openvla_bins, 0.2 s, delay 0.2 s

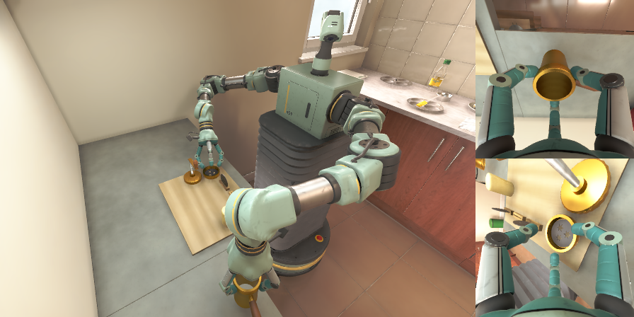R -116 24 970, 14 98 -12, -16 15 98, 63, tips 0 -39 146, 34 18 146, -35 20 146. L 22 276 515, -2 79 61, 90 28 -34, 58, tips 0 36 145, 32 -18 146, -33 -19 146. Base. Camera 668, 2 -79 -61

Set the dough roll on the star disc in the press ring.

132 106 97 137 127 130 112 128 128 128 126 126 128 128 128 128 128 128 128 128 128 128 78 128 128 128 128 128 128 128 128 128 128 128 128
